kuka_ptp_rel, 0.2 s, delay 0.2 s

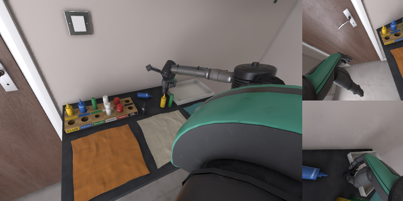R joints 38 84 -48 79 50 -61 79, 443 -667 52, 0 0 -100, 34 -94 0, 17, tips 16 30 124, 23 62 125, 6 62 125, -10 40 59, -21 40 54. L joints 73 39 -65 124 43 -98 71, 461 64 192, 0 0 -100, -100 0 0, 96, tips 15 12 123, 21 -106 124, 4 -106 125, -13 -107 122, -28 -104 102. Torso joints 260. Base. Head -50 35. Camera 103 -68 524, 46 -63 -63, -76 -64 8

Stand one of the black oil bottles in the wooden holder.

R: PTP_REL {A1 1.00, A2 2.06, A3 1.34, A4 1.96, A5 1.68, A6 -2.28, A7 -1.33}
R: GRIP(2.5)
R: SET_thumb({thumb_x 0.0, thumb_y 1.2, thumb_z -0.9})
R: SET_index({index_x -0.9, index_y -1.2, index_z -0.2})
R: SET_ring({ring_x -1.0, ring_y 0.7, ring_z -0.4})
R: SET_little({little_x -0.2, little_y 0.4, little_z -1.3})
